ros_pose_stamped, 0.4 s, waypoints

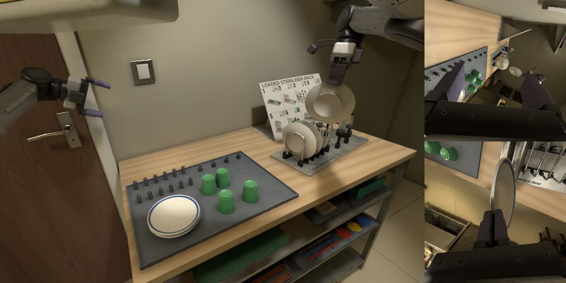R 444 -503 332, -23 18 -96, 90 -34 -28, 4. L 276 248 310, 66 -61 -45, 24 -39 89, 94. Base. Camera -296 -303 474, 86 25 -45, 25 -97 -6
right_pose: {position: {x: 0.4442, y: -0.5026, z: 0.3322}, orientation: {x: -0.819, y: -0.556, z: 0.045, w: 0.139}}
right_gripper: {position: 0.0044}
left_pose: {position: {x: 0.2764, y: 0.2482, z: 0.3098}, orientation: {x: 0.799, y: 0.292, z: 0.239, w: 0.468}}
left_gripper: {position: 0.0940}
base: {forward: 0.0000, left: 0.0000, turn_left: 0.000}

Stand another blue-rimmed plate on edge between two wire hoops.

right_pose: {position: {x: 0.5197, y: -0.4767, z: 0.3246}, orientation: {x: -0.889, y: -0.422, z: 0.069, w: 0.164}}
right_gripper: {position: 0.0000}
left_pose: {position: {x: 0.2765, y: 0.2482, z: 0.3096}, orientation: {x: 0.799, y: 0.292, z: 0.239, w: 0.468}}
base: {forward: 0.0000, left: 0.0001, turn_left: 0.000}
